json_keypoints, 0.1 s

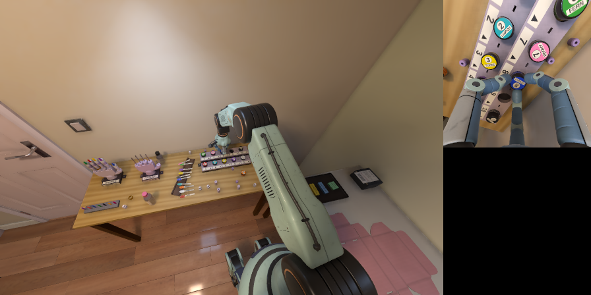R 608 5 756, 0 0 -100, 99 -10 0, 24, tips 0 -19 146, 19 11 146, -17 10 146. Base. Camera 46 187 1506, 61 -19 -77, -30 -95 0
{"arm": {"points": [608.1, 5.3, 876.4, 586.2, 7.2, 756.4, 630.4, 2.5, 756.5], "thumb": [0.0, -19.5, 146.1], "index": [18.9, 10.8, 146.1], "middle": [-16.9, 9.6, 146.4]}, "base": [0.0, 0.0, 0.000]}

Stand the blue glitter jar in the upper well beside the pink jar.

{"arm": {"points": [607.8, 5.4, 876.2, 593.4, 6.5, 756.2, 622.8, 3.4, 756.3], "thumb": [0.0, -14.3, 144.0], "index": [11.8, 5.8, 143.2], "middle": [-9.0, 7.4, 143.4]}, "base": [-0.2, -0.1, 0.000]}
